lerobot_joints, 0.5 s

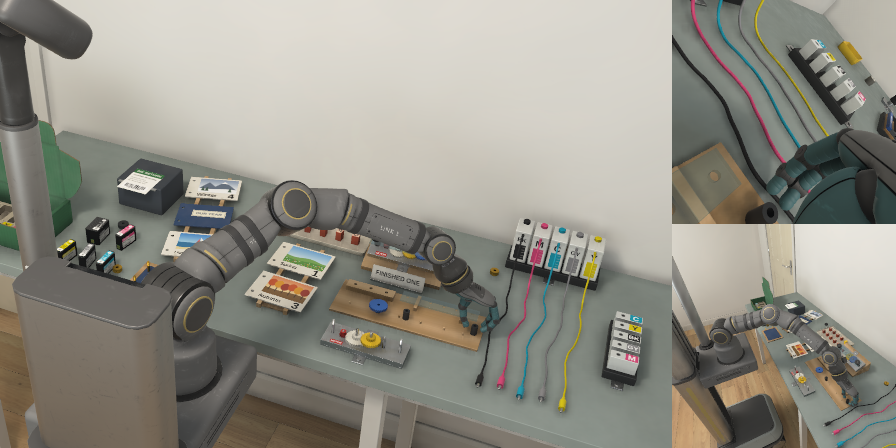R joints 18 69 -47 63 29 31 30, 477 -453 33, 0 0 -100, 18 -98 0, 23, tips 13 22 104, 20 58 105, 5 57 105. Torso joints 534. Base. Camera -894 -551 1166, 79 24 -56, 33 -94 7
{"j1.pos": 17.9, "j2.pos": 69.0, "j3.pos": -46.6, "j4.pos": 63.4, "j5.pos": 28.6, "j6.pos": 31.1, "j7.pos": 29.9, "grip.pos": 29, "thumb_x.pos": 12.7, "thumb_y.pos": 21.7, "thumb_z.pos": 104.3, "index_x.pos": 20.0, "index_y.pos": 58.1, "index_z.pos": 105.0, "middle_x.pos": 5.0, "middle_y.pos": 56.9, "middle_z.pos": 105.3, "t1.pos": 534.4, "forward.pos": 0.0, "left.pos": 0.0, "turn_left.pos": 0.0}

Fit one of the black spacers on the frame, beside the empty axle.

{"j1.pos": 18.2, "j2.pos": 69.7, "j3.pos": -46.3, "j4.pos": 63.0, "j5.pos": 28.8, "j6.pos": 30.6, "j7.pos": 30.1, "grip.pos": 22, "thumb_x.pos": 12.8, "thumb_y.pos": 25.2, "thumb_z.pos": 104.8, "index_x.pos": 19.5, "index_y.pos": 54.5, "index_z.pos": 105.5, "middle_x.pos": 5.0, "middle_y.pos": 52.4, "middle_z.pos": 105.7, "t1.pos": 534.5, "forward.pos": -0.1, "left.pos": 0.1, "turn_left.pos": 0.0}
